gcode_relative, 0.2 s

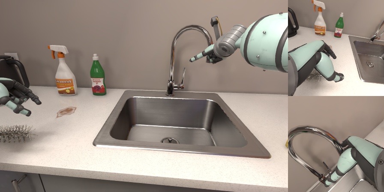R 847 -165 1135, 67 55 -50, 64 -77 0, 73, tips 15 -12 123, 15 107 123, 7 44 75, -10 41 66. L 506 368 1048, 20 -64 -74, -95 -32 1, 36, tips 15 -11 124, 15 -82 125, 6 -43 74, -10 -40 66. Camera 139 8 1243, 92 10 -38, 11 -99 0

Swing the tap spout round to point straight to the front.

T1 G91 G1 X-22.2 Y26.4 Z-0.1 A0.2 B-0.5 C-2.6 S71.4
T2 G91 G1 X0.3 Y0.0 Z-0.1
